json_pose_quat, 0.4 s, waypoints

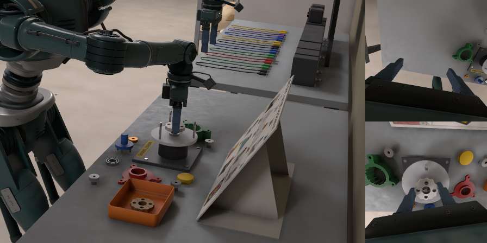R 451 -36 922, -1 -1 -100, 27 -96 0, 54. L 440 352 1062, 0 0 -100, 0 -100 0, 110. Base. Camera 841 -1533 1540, -22 90 -37, 96 27 8
{"right": {"position": [0.451, -0.036, 0.922], "rotation": [0.002, 0.991, 0.135, -0.004], "gripper": 0.054}, "left": {"position": [0.440, 0.352, 1.062], "rotation": [0.000, -1.000, -0.001, 0.000], "gripper": 0.110}, "base": [0.000, 0.000, 0.000]}

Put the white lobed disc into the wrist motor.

{"right": {"position": [0.451, -0.036, 0.909], "gripper": 0.045}}
